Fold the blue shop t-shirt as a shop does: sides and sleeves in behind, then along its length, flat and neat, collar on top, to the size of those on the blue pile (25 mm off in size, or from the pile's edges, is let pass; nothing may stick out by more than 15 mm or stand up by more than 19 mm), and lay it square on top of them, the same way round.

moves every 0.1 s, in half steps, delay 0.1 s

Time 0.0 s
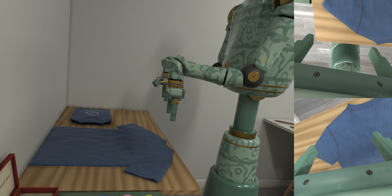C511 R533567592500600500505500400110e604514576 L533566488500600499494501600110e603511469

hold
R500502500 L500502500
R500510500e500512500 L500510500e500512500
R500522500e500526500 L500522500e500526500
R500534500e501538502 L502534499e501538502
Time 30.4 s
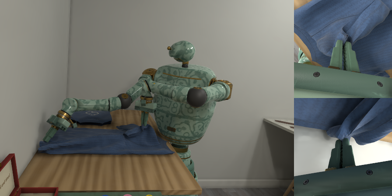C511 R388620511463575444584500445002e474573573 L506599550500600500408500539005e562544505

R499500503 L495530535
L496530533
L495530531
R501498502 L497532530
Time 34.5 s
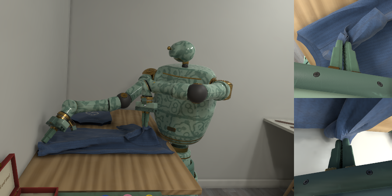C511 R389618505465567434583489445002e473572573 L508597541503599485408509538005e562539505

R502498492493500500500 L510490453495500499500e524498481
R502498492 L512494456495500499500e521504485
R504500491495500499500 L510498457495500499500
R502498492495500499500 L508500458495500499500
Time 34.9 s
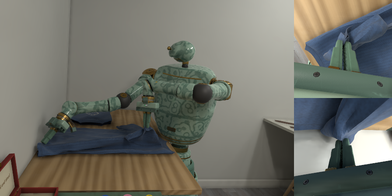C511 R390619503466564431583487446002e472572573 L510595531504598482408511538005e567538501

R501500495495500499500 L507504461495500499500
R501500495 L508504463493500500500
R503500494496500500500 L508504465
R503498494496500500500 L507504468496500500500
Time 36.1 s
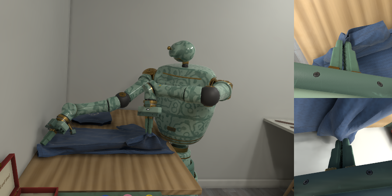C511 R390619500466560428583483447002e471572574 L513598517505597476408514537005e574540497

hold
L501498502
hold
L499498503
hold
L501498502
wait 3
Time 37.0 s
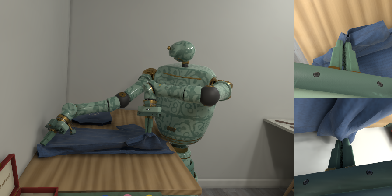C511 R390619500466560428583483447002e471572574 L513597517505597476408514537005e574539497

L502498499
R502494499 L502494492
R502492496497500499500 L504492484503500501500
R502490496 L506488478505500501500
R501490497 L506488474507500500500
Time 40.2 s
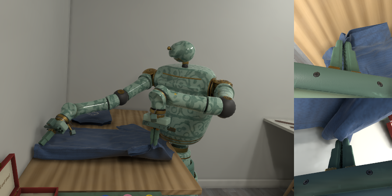C511 R392616492466557425581477446002e468568573 L519598485500600500410500544005e591549491

R500500507498506492500 L496492525499520498500
R500498504498506492500 L495492528500520500500
R499498505498508492500 L495492531500522500500e490506503
R500498507495508491500 L495492531499522498500
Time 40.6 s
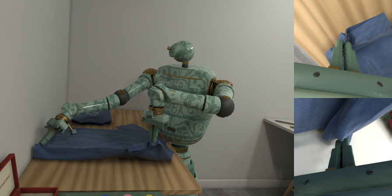C511 R391616493466558426577471443002e469568573 L518597490501600499417501556005e590548491

R500500507495508491500 L496492533499524498500
R501500506497508490500 L494492534501526497500
R500498507497508490500e503492494 L494492534501526497500
R500500507497508490500 L493494536499526498500
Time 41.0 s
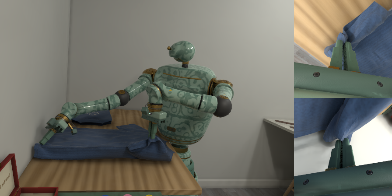C511 R391616494466558426571464439002e470568572 L516595497502600498429503571005e587549492

R500500507497510490500 L494494538499528498500
R500500507496510489500 L494494538499530498500
R500500507496510489500 L494496538500530500500
R498500508496510489500 L494498541500530500500
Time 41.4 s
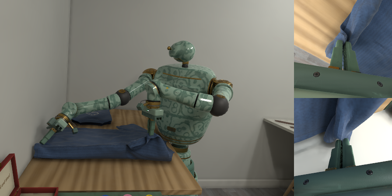C511 R391616496465559427563457436002e471567571 L515594505503600497446504584005e584548493

R500500507496510489500 L494498541499530498500
R501500509496510489500 L492498542499530498500
R501500509496510489500 L494500541499530498500e478512510
R500500507496510489500 L495504542499530498500
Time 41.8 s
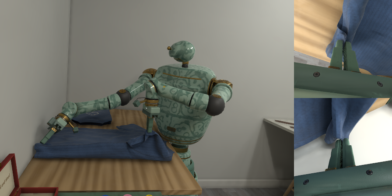C511 R391617497465559427556451433002e472567571 L513594513503600496464505593005e580549495

R498500508496510489500 L494504541499530498500
R498500508496508489500 L492504542501530497500
R500502507496508489500 L494506541501530497500
R500502507498510489500 L494508541499530498500
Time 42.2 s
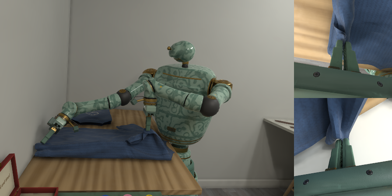C511 R390617499465560428545444431002e472567570 L511595523504600495489506599005e576551497

R500500507497510490500 L494510538499530498500
R500500507496510489500 L493510536500528500500
R500502507496510489500 L495512535500528500500e481522516
R500500507497508490500 L495512535499528498500e482522517
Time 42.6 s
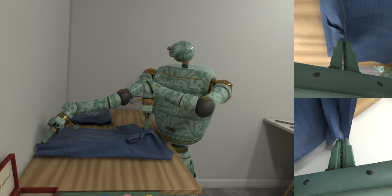C511 R390618500465561429537439430002e473567570 L510597530503600493508506599005e571553500

R500500507497508490500 L494512534499526498500
R498500508497508490500 L495514531500526500500
R500502507497508490500 L495516528500524500500
R500502504497508490500 L496516525499522498500
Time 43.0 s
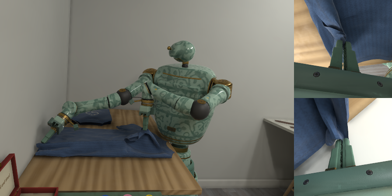C511 R390618502465562430527435429002e472566570 L508601537503600492530507595005e568558503

R500502504498508492500 L496514525499522498500
R500500507498508492500 L496514525500522500500
R499500505496506493500 L497514523500520500500
R500500504496506493500e498490497 L498514520500518500500e490522515
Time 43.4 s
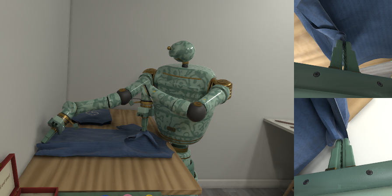C511 R390619503465563430518432429002e473566570 L507604543502600491546507589005e565561507

R500500504499506494500 L498512517499516498500e492522514
R500498504500504496500 L499510514497514499500e493516511
R501500502 L499506510e497508506
L500502504500502500500
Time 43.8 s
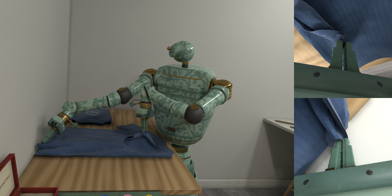C511 R389619504465563431513430430002e472565569 L507607546502599490555507583005e563565509

hold
hold
hold
hold
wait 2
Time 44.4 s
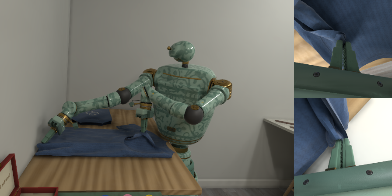C511 R390619503465563431513430430002e472564570 L507607546502600490555507583005e563566510

R500498504 L499504505498502501500
R500500507499502498500 L499508510
R500502507 L499512514497502499500
R500502507 L498514517496504498500
R499500510 L497518518496504498500
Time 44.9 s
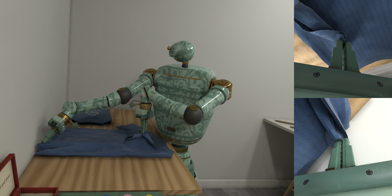C511 R389619504465563431512430430002e472565569 L506609548502599489556508582005e562567511

R498500513 L497520518496504500500
R498502513 L498522517496504500500
R499502510 L498522517495504499500
R499500510 L499522514496504498500
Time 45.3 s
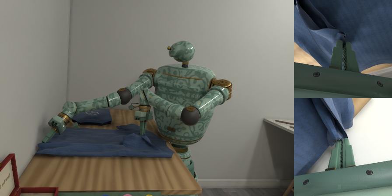C511 R389620507465563431512430430002e473565569 L506613551502599486559510580005e560569514

R499500510 L498522513497504499500
R499502510 L499522510496504500500
R499502510 L501522509495504499500e497520515
R498500508 L501518509
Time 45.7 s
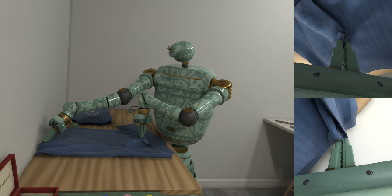C511 R388621509465563431512430430002e473566570 L505619554503598482562512578005e558572517

R500500507 L500514507497502499500
hold
L501502502
hold
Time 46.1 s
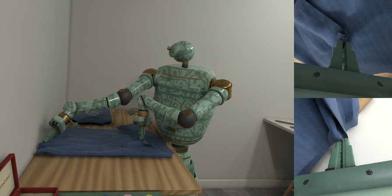C511 R388621510465563431512430430002e473566569 L505622555504598480563513577005e558575520

hold
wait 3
R499498505 L499500505504500500500
R499500510 L499500510508500502500
R499500514 L498500513511500503500
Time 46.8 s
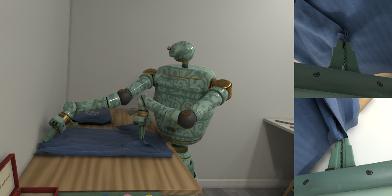C511 R388621511465563431512430430002e473566569 L505622556504598482563511577005e558575520

R497500515 L497500515511500503500
R497500515 L497502518511500503500
R497500518 L498502520513500502500
R497500518 L497500518513500502500
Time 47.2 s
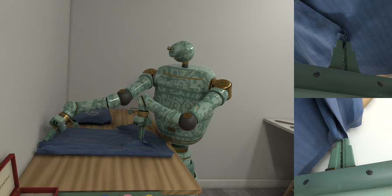C511 R387621514465563431512430430002e473567570 L504622559501600491563506578005e560578521

R498500517 L498500517513500502500
R497500515 L497500515511500503500
R500500512 L498502513508500502500
L500500507
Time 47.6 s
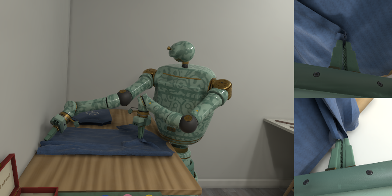C511 R387622517465563431512430430002e474567570 L503623563500600499563501578005e561581522

R499498503
hold
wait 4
R501498502500500500512 L501500502500500500509
hold
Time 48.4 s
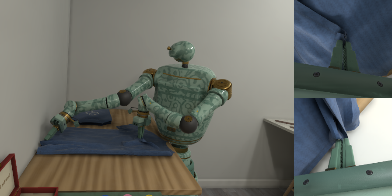C511 R386622518465563431512430430002e474567570 L503623563500600500563500578005e561582522

hold
L500498500
R502500499500500500510 L500498500500500500512
R501498502
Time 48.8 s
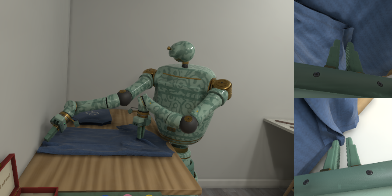C511 R386622518465563431512430430014e474567570 L503623563500600500563500578014e561582522

R500496504 L501498502
R501494509 L501494502
R501494513500500500504 L501490502500500500505
R500492521 L500484500
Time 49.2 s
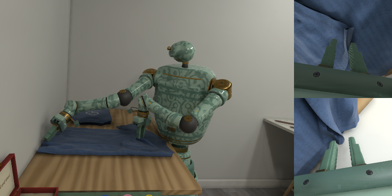C511 R386621519465563431512430430024e474567569 L503622563500600500563500578026e561581522

R502490527 L502476499
R504486535 L504468495e496480489
R505480541500500500506 L507462492500500500503e498476485
R511474542 L510460481e502472476
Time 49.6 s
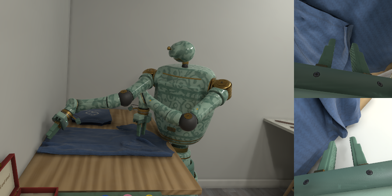C511 R387619524465563431512430430028e476567569 L504618563500600500563500578031e560578520

R513470543 L514462469e510470469
R517466537 L518466455
R517466529 L518470448
R517472525 L517478446
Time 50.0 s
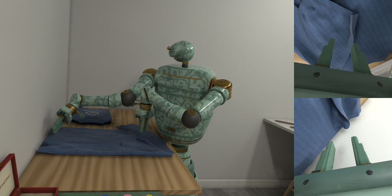C511 R389613533465563431512430430034e480567567 L506609556500600500562500578034e562572514

R516478519 L513484451
R509486511 L510490469
hold
R501500502
